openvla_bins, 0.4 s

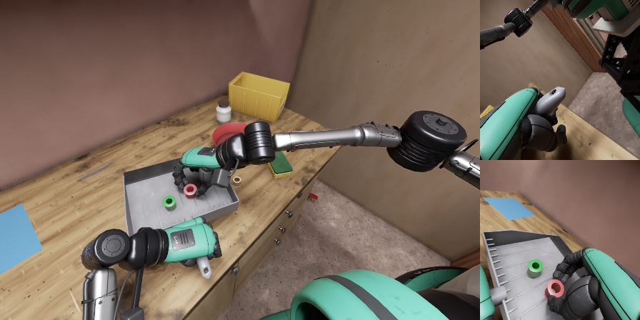R -120 66 519, -31 72 62, -86 -49 14, 28, tips 15 24 124, 24 67 125, 6 67 125, -10 43 56, -22 42 51. L -62 213 477, 20 56 81, -91 41 -5, 0, tips 14 -43 119, 21 -42 64, 5 -40 64, -9 -32 64, -18 -30 61. Camera 539, 6 -71 -70

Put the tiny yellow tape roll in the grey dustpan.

159 82 124 127 149 133 133 128 122 128 128 135 128 128 135 128 128 126 133 128 127 132 128 128 128 128 128 128 0 128 128 128 128 128 128 128 128 128 128 128 128 128 128 128
